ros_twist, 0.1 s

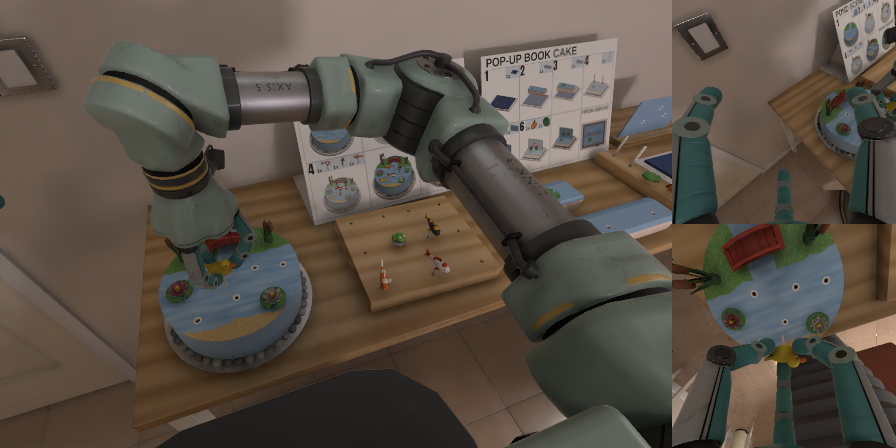R 413 41 179, 0 0 -100, -78 -63 0, 22, tips 0 -20 146, 17 10 146, -15 9 146. L 464 295 309, 76 -46 -47, -36 -89 28, 142, tips 0 82 147, 71 -41 147, -71 -41 147. Base. Head -19 46. Camera 101 -23 550, 65 -22 -72, -32 -95 0

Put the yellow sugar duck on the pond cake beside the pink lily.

right_twist: {linear: {x: -0.033, y: 0.138, z: -0.060}, angular: {x: 0.00, y: -0.01, z: 0.72}}
right_gripper: {position: 0.008}
right_thumb: {thumb_x: 0.000, thumb_y: 0.000, thumb_z: 0.000}
right_index: {index_x: 0.000, index_y: 0.000, index_z: 0.000}
right_middle: {middle_x: 0.000, middle_y: 0.000, middle_z: 0.000}
left_twist: {linear: {x: 0.000, y: 0.000, z: 0.000}, angular: {x: 0.00, y: 0.00, z: 0.00}}
left_gripper: {position: 0.142}
left_thumb: {thumb_x: 0.000, thumb_y: 0.000, thumb_z: 0.000}
left_index: {index_x: 0.000, index_y: 0.000, index_z: 0.000}
left_middle: {middle_x: 0.000, middle_y: 0.000, middle_z: 0.000}
cmd_vel: {linear: {x: 0.000, y: 0.000}, angular: {z: 0.00}}
head: {pan: 0.00, tilt: 0.00}
